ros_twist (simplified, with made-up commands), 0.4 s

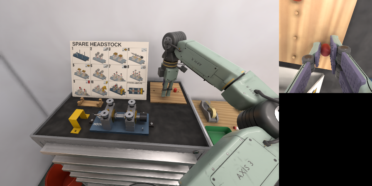R 704 -99 1010, 0 0 -100, -98 -21 0, 17. Base. Camera 243 6 1348, 79 5 -61, 7 -100 0

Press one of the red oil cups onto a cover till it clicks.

twist: {linear: {x: -0.133, y: 0.121, z: 0.089}, angular: {x: -0.01, y: 0.02, z: 0.89}}
gripper: {position: 0.008}
cmd_vel: {linear: {x: 0.000, y: 0.000}, angular: {z: 0.000}}
